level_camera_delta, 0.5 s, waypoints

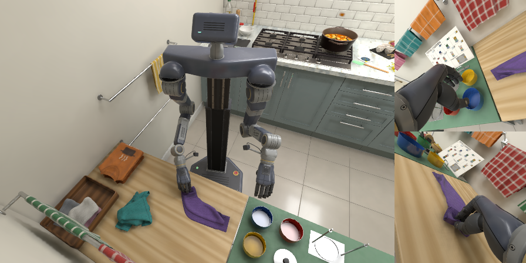R -113 1093 519, 9 93 -35, 23 -36 -90, 1, tips 14 37 125, 20 53 126, 4 53 126, -12 47 122, -27 49 109. L 233 896 417, -6 98 -17, 27 18 95, 47, tips 15 -16 125, 21 -78 125, 4 -78 125, -13 -78 122, -28 -80 109. Base. Camera 1899, -4 75 66, 100 6 0

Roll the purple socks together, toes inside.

R504484490529494508499t502520493i499487495m501493497r500499500l500500500 L500500499500500500499t500501500i500500500m500500500r500501499l499501500 B500500500
